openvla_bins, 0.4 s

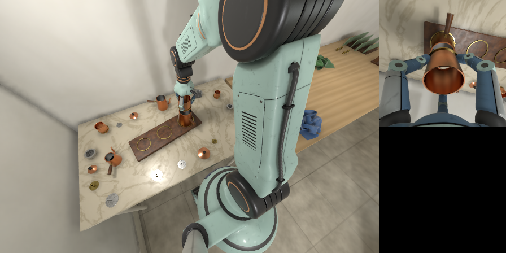R -26 -125 674, 0 52 85, -96 23 -14, 58, tips 0 -36 146, 32 19 146, -33 19 146. Base. Camera 701, 0 -51 -86

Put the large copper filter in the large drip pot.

129 138 144 128 128 128 78 128 128 128 128 128 128 128 128 128 128 128 128
